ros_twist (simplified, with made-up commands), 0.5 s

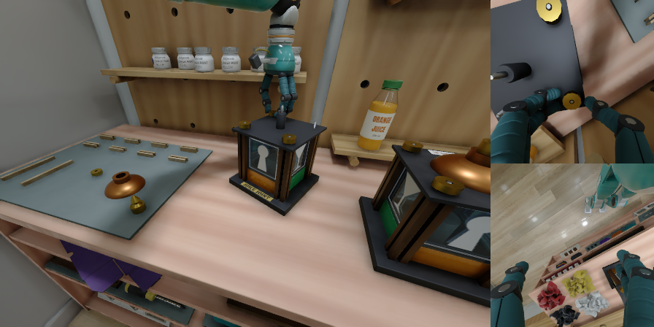R 270 -326 386, 0 0 -100, 0 100 0, 126, tips 0 -75 146, 12 74 147, -12 74 147. L 575 355 183, 0 0 -100, 22 97 0, 35, tips 0 27 146, 12 -25 147, -12 -26 147. Base. Head 45 32. Camera 172 63 318, 60 60 -53, 71 -71 0

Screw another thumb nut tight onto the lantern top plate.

right_twist: {linear: {x: 0.000, y: 0.000, z: 0.000}, angular: {x: 0.00, y: 0.00, z: 0.00}}
right_gripper: {position: 0.126}
right_thumb: {thumb_x: 0.000, thumb_y: 0.000, thumb_z: 0.000}
right_index: {index_x: 0.000, index_y: 0.000, index_z: 0.000}
right_middle: {middle_x: 0.000, middle_y: 0.000, middle_z: 0.000}
left_twist: {linear: {x: 0.000, y: 0.000, z: 0.001}, angular: {x: 0.02, y: 0.01, z: 1.77}}
left_gripper: {position: 0.024}
left_thumb: {thumb_x: 0.000, thumb_y: -0.013, thumb_z: 0.000}
left_index: {index_x: 0.000, index_y: 0.010, index_z: 0.000}
left_middle: {middle_x: 0.000, middle_y: 0.013, middle_z: 0.000}
cmd_vel: {linear: {x: 0.000, y: 0.000}, angular: {z: 0.000}}
head: {pan: 0.00, tilt: 0.00}
